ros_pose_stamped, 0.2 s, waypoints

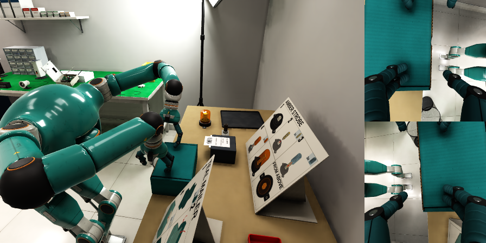R 468 -84 111, -13 35 -93, 99 2 -13, 69, tips 0 -44 146, 12 43 147, -12 41 147. L 466 69 108, -10 -35 -93, -99 -3 12, 68, tips 0 44 146, 12 -42 146, -12 -39 146. Base. Camera 691 -655 615, -18 86 -48, 98 19 -2
right_pose: {position: {x: 0.4683, y: -0.0840, z: 0.1105}, orientation: {x: -0.695, y: -0.695, z: -0.079, w: 0.170}}
right_gripper: {position: 0.0690}
right_thumb: {thumb_x: 0.0000, thumb_y: -0.0441, thumb_z: 0.1458}
right_index: {index_x: 0.0115, index_y: 0.0425, index_z: 0.1467}
right_middle: {middle_x: -0.0115, middle_y: 0.0414, middle_z: 0.1465}
left_pose: {position: {x: 0.4664, y: 0.0689, z: 0.1081}, orientation: {x: 0.711, y: -0.678, z: 0.087, w: 0.165}}
left_gripper: {position: 0.0678}
left_thumb: {thumb_x: 0.0000, thumb_y: 0.0442, thumb_z: 0.1455}
left_index: {index_x: 0.0115, index_y: -0.0423, index_z: 0.1465}
left_middle: {middle_x: -0.0115, middle_y: -0.0390, middle_z: 0.1463}
base: {forward: 0.0000, left: 0.0000, turn_left: 0.000}

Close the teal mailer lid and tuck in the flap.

right_pose: {position: {x: 0.4660, y: -0.0842, z: 0.1011}, orientation: {x: -0.695, y: -0.693, z: -0.077, w: 0.175}}
right_gripper: {position: 0.0699}
right_thumb: {thumb_x: 0.0000, thumb_y: -0.0437, thumb_z: 0.1461}
right_index: {index_x: 0.0115, index_y: 0.0429, index_z: 0.1468}
right_middle: {middle_x: -0.0115, middle_y: 0.0427, middle_z: 0.1465}
left_pose: {position: {x: 0.4630, y: 0.0692, z: 0.0978}, orientation: {x: 0.712, y: -0.676, z: 0.077, w: 0.175}}
left_gripper: {position: 0.0667}
left_thumb: {thumb_x: 0.0000, thumb_y: 0.0445, thumb_z: 0.1455}
left_index: {index_x: 0.0115, index_y: -0.0427, index_z: 0.1465}
left_middle: {middle_x: -0.0115, middle_y: -0.0365, middle_z: 0.1464}
base: {forward: 0.0001, left: 0.0001, turn_left: 0.000}
